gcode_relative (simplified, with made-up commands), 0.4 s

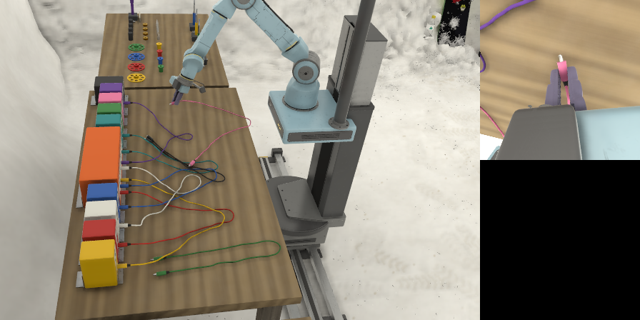R 618 2 55, 39 18 -90, 41 -91 0, 11. Base. Camera 714 1769 1138, -17 -77 -62, -98 16 7

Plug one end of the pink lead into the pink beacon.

G91 G1 X58.4 Y23.2 Z40.7 A0.1 B-0.1 C-8.6 S0.0
